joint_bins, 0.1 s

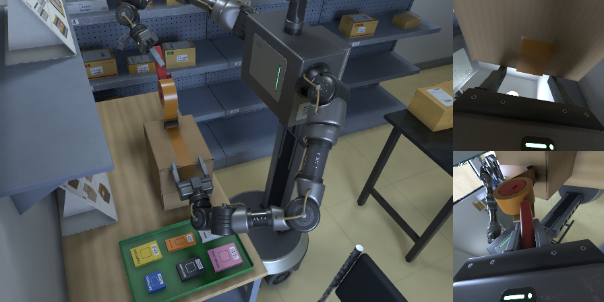R joints 111 55 -101 103 -61 57 -27, 448 -236 414, -32 70 -63, -7 -68 -73, 22. L joints 36 39 -52 83 -35 60 36, 486 121 232, -9 -96 27, 100 -10 0, 85. Torso joints 818. Base. Camera 807 938 1123, -36 -63 -68, -89 45 6

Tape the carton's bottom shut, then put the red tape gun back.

130 132 123 124 123 133 115 0 128 128 128 128 128 128 128 197 128 128 128 128
